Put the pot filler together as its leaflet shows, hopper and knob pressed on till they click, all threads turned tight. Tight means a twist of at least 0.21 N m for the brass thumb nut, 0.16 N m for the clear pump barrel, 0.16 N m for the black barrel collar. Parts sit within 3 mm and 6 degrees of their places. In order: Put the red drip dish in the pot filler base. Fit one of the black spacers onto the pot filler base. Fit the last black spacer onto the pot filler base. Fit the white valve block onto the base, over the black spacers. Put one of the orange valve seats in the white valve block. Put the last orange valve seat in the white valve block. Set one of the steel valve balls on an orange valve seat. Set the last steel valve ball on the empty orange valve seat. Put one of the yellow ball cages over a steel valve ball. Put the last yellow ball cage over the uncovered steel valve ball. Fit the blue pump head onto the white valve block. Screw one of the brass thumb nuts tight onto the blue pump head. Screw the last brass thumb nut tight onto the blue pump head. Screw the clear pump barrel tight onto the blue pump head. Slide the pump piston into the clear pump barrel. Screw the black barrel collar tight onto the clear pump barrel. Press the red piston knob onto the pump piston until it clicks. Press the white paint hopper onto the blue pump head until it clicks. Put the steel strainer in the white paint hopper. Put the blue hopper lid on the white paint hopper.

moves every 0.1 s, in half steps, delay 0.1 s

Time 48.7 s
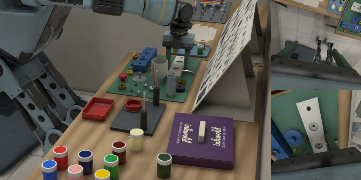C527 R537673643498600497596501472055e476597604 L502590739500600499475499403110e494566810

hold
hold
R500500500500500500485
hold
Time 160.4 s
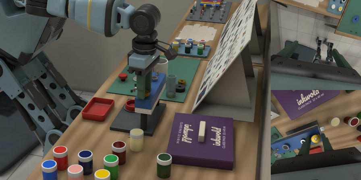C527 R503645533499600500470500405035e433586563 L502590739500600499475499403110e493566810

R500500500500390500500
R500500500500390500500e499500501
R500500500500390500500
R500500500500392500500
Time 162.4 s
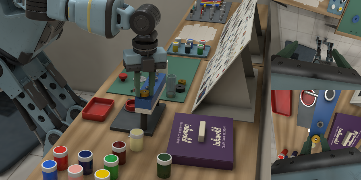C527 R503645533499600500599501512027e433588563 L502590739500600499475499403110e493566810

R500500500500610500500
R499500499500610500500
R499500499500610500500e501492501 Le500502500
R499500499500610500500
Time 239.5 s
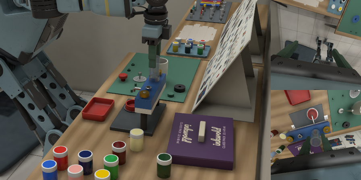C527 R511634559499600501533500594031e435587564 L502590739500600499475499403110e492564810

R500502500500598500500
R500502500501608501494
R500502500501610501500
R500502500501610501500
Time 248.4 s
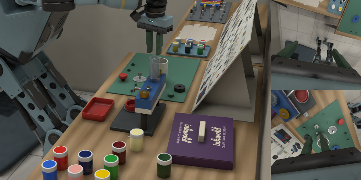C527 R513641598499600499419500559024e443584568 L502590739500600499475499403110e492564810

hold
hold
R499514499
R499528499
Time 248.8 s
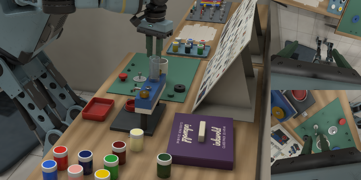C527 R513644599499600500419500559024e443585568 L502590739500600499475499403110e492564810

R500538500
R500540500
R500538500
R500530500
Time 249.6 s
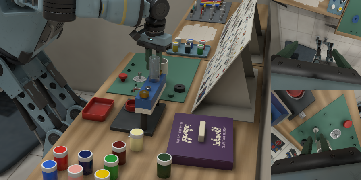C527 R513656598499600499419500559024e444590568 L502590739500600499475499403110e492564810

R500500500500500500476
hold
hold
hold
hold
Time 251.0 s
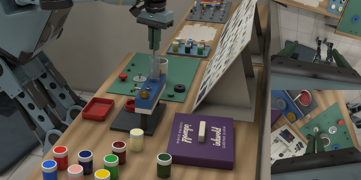C527 R513632593499600500420500560000e441582568 L502590739500600499475499403110e492564810

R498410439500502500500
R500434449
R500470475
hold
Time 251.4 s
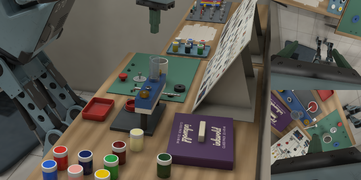C527 R512616582500600501420499560000e438576567 L502590739500600499475499403110e492564810

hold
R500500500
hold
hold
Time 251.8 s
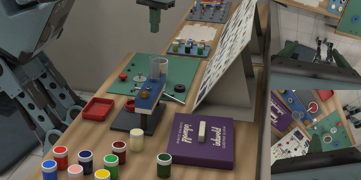C527 R512616582499600500420499560000e438576568 L502590739500600499475499403110e492564810

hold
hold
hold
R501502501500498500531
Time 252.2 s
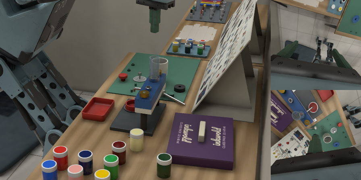C527 R512616582499600500420499560000e438576568 L502590739500600499475499403110e492564810

R511518508501492501500
R523534514503480503500
R528548517504460507500
R528552517507440510500
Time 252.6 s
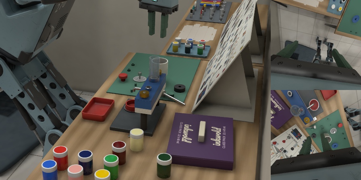C527 R515621584498600502414497551031e441577569 L502590739500600499475499403110e492564810

R523552517509428511500
R518548513509424511500
R514546508507424513500
R513546507507426513500
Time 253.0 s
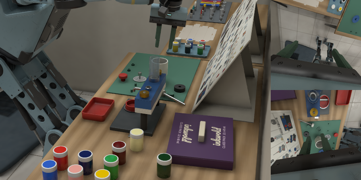C527 R520632587487599504401487500031e450583573 L502590739500600499475499403110e492564810

R510546507509426511500
R510548504509424511500
R510556504509424511500
R507568504509428511500
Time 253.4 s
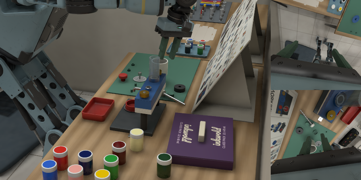C527 R522642588476597501417480447031e458588579 L502590739500600499475499403110e492564810

R503582503506448508500
R499588501504472504500e510532510
R494576500501488501500e503526503
R493552499e497522497
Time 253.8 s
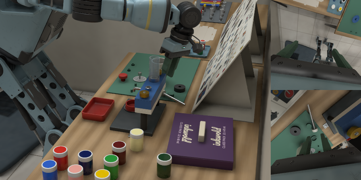C527 R522659588471596496440479423031e462595583 L502590739500600499475499403110e492564810

R494526500
hold
R500500500
R500500500
hold
R500504500
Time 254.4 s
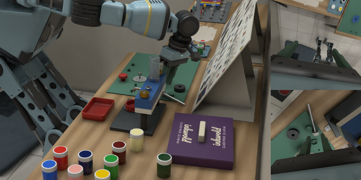C527 R522664588471596496441479422031e462598583 L502590739500600499475499403110e492564810

R497508500
R496512499
R496512499
R496512499
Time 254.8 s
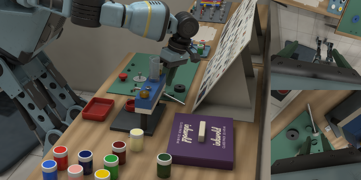C527 R521666588471596496441479422031e462599583 L502590739500600499475499403110e492564810

R497512500
R497512500
R499510499
R497510497
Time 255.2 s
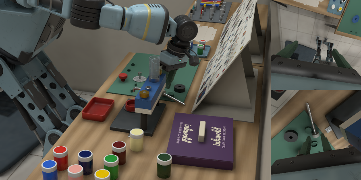C527 R520668588471596496441479422031e461600582 L502590739500600499475499403110e492564810

R496510499
R496512499
R497512500
R497512500
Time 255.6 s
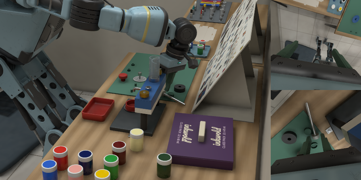C527 R520670588471596496441479422031e461601582 L502590739500600499475499403110e492564810

R497508500
R499504499
hold
hold
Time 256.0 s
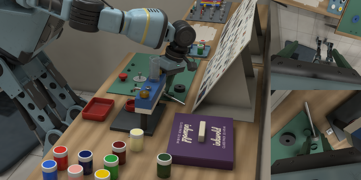C527 R519672588471596496441479423031e461602582 L502590739500600499475499403110e492564810

hold
R500500500500500500485
hold
hold
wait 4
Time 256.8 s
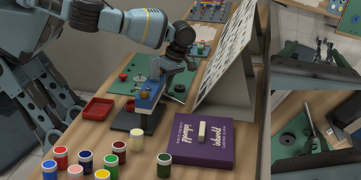C527 R519672588471596496441479423022e461602582 L502590739500600499475499403110e492564810

hold
R503492500
R507476501499500499490
R514454506500496500500
R518430510500490500500
R523416517503476500500
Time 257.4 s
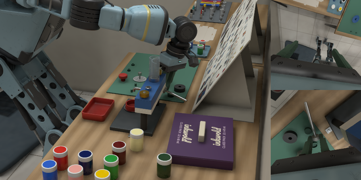C527 R521667588471596495441479422022e461600582 L502590739500600499475499403110e492564810

R526416525506456500500
R524428532507440501500
R523442540507434501500
R520456545508434500500
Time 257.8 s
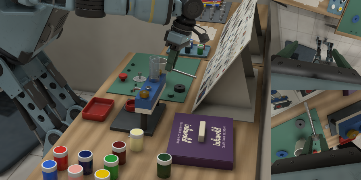C527 R526650593473596491467482407022e465592586 L502590739500600499475499403110e492564810

R517470551508434500500
R516482555508434500500
R514494557508434500500
R511502557508436500500
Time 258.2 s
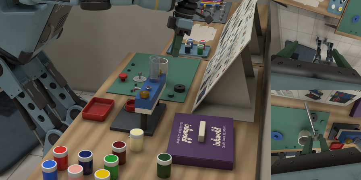C527 R530643604479597485515488402022e468588590 L502590739500600499475499403110e492564810

R507512558510434501500
R506520557508434503500e509502514
R504530555508434500500
R503538554508436500500
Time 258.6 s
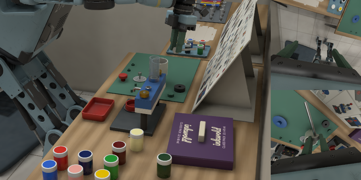C527 R532645616486598483560495420022e470589594 L502590739500600499475499403110e492564810

R500550551508436500500
R497562545508440500500
R496578538507446501500
R496580527506462500500
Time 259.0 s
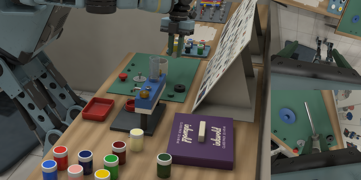C527 R533656627494599484590498456022e471594595 L502590739500600499475499403110e492564810

R497566514503482500500
R500540503
R500518500
hold
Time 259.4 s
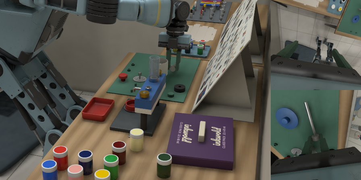C527 R532670630496599485596500473022e472601596 L502590739500600499475499403110e492564810

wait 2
R500500500
R500502500503500500500
R500504500504500499500
R500504500504500499500
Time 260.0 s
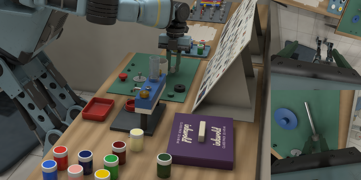C527 R532671630496599486596500473022e472602596 L502590739500600499475499403110e492564810

R499504501504500499500
R499504501
R500506500
R500508500
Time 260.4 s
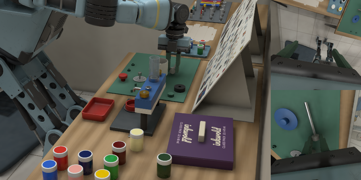C527 R532672630497599489596500473022e471602595 L502590739500600499475499403110e492564810

R500506500
hold
hold
R500500500500500500512
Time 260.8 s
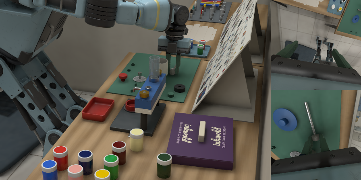C527 R532673630497599489596500473022e471603595 L502590739500600499475499403110e492564810

hold
hold
hold
hold
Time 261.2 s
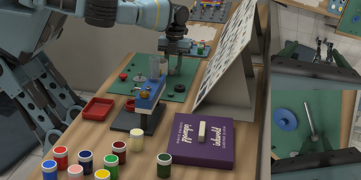C527 R532673630497599489596500473034e471603595 L502590739500600499475499403110e492564810

hold
R503498508492500503500
R504494518479500507500
R504492524465500510500
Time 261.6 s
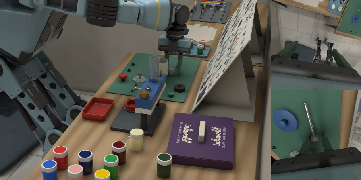C527 R532673631495599485596500473034e472603596 L502590739500600499475499403110e492564810

R504494521453500513500
R504496521449500514500
R504494521451500513488
R503498520462500510500
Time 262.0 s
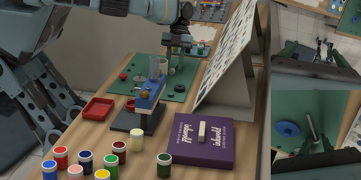C527 R534671636486587453596501472034e480602616 L502590739500600499475499403110e492564810

R503502517475500506500
R501504510487500501500
hold
R500500500500500500500
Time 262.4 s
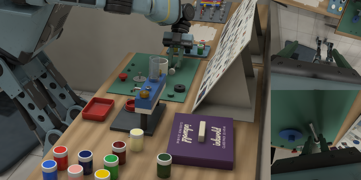C527 R534671639482578440596500472022e483605631 L502590739500600499475499403110e492564810

hold
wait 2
R500504497
R500508497
R501508499
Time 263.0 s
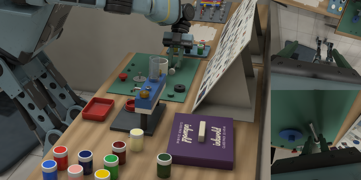C527 R534671639482578440596500472022e483605631 L502590739500600499475499403110e492564810

R500504500
R500502500
hold
hold
hold
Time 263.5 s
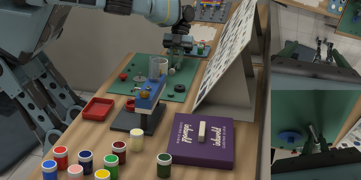C527 R534672639482578440596500472022e483605631 L502590739500600499475499403110e492564810

R500500500500500500478
hold
hold
hold
hold
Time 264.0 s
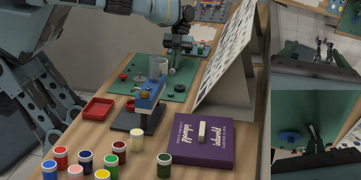C527 R534672639482578440596500472007e483605631 L502590739500600499475499403110e492564810

hold
R499494501503500500500
R499482501507504499500
R500474503517508494500
R500472506531514489500
R501474507540520486500
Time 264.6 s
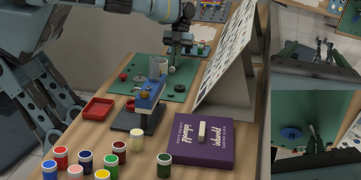C527 R534669640483582445595500469007e483603628 L502590739500600499475499403110e492564810

R501476510544522484500
R500480511544520481500
R500482511542520480500
R500484514541522479500e467496425
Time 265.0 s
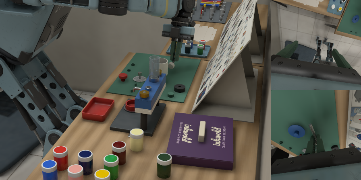C527 R534664641488596475590499456007e479599611 L502590739500600499475499403110e492564810

R500484514540522477500
R501484516540520474500
R501488516538520473500
R501488516538520473500
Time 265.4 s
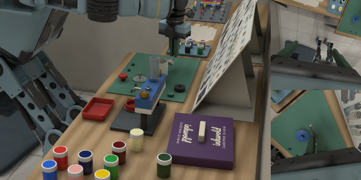C527 R534661645505600505582499442007e471600595 L502590739500600499475499403110e492564810

R500488517538520470500
R500490520537520469500
R501492521534520469500
R501496524532520467500
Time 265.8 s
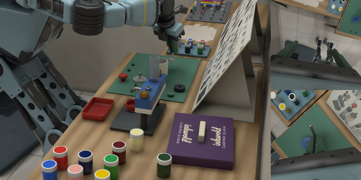C527 R535659648529591528572499430007e461605582 L502590739500600499475499403110e492564810

R503500525531520463500
R501506524531520463500
R501512524528518463500
R501518521523516469500
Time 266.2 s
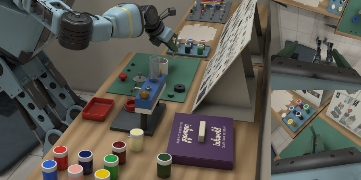C527 R535660653557572540560498420007e451615576 L502590739500600499475499403110e492564810

R501522513514512477500e475556503
R501516504508506486500
R501508501
hold
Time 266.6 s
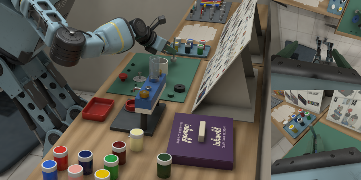C527 R536664656572555543552498415007e445627576 L502590739500600499475499403110e492564810

hold
hold
R500502500
R500506500
R500510500
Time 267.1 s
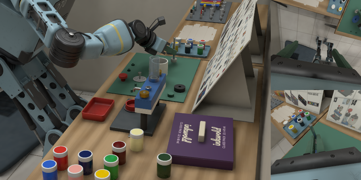C527 R536664656572555543552498415007e445627576 L502590739500600499475499403110e492564810

R500510500
R500508500
R500506500
R500506500
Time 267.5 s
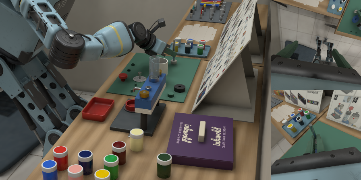C527 R536666656572555543552498415007e445629576 L502590739500600499475499403110e492564810

hold
R500504500
hold
R500500500
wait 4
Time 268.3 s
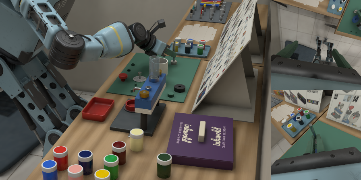C527 R536666656572555543552498415007e445629576 L502590739500600499475499403110e492564810

hold
R500500500500500500515
hold
hold
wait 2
